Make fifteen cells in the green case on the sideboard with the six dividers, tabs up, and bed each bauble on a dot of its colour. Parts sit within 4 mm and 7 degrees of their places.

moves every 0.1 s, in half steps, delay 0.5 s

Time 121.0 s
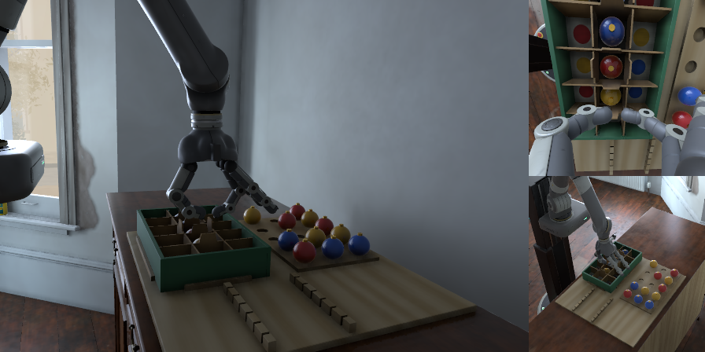C510 R479548438504600502592495539013t500481658i530625657m500517660r470625657e414403423

R591500542501514497500
R591500542499512498500
R591502540499512498500
R585504538501512497500
R572510532501510497500
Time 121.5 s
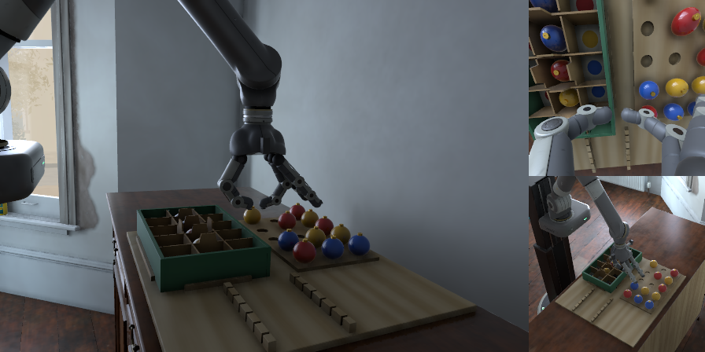C510 R506546450503600501596497527013t500481658i530625657m500517660r470625657e431413430

R558516525502508499500
R541520520502506499500
R524522510501504497500
R509516505
R501506502499502498500
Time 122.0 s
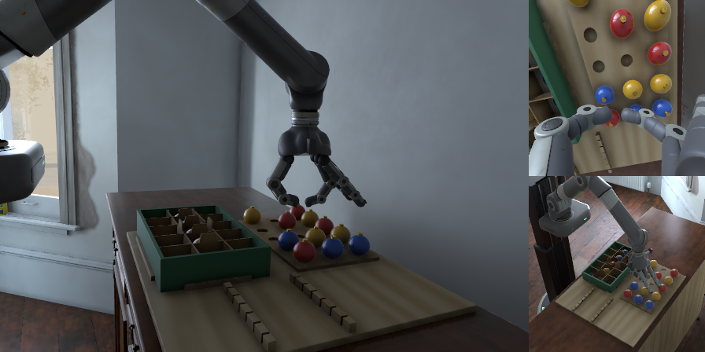C510 R528546460503600500599497516013t500481658i530625657m500517660r470625657e443425437

hold
hold
hold
R501516497
R502532499
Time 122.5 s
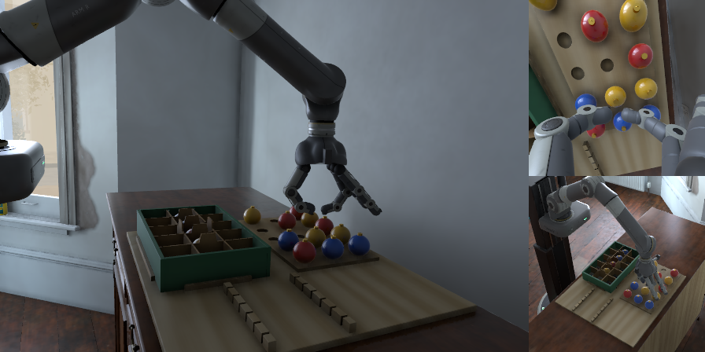C510 R536551464503600500599497511013t500481658i530625657m500517660r470625657e450435440

R500536500
R500530500
R500520500
R500514500
hold
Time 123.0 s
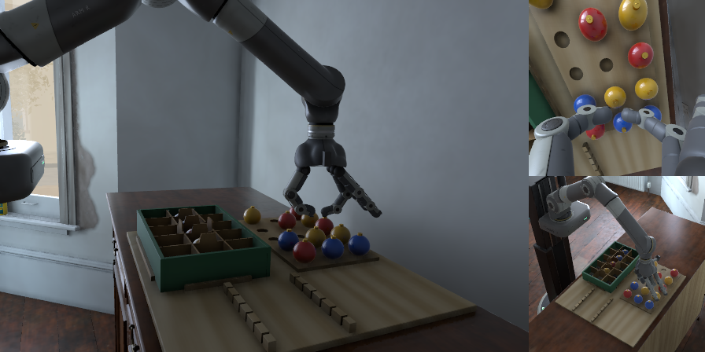C510 R536554464503600500599497511013t500481658i530625657m500517660r470625657e450436440

hold
Rt500504501m500495500
Rt500505501
Rt500505500m500495500
Rt500504500m500495500
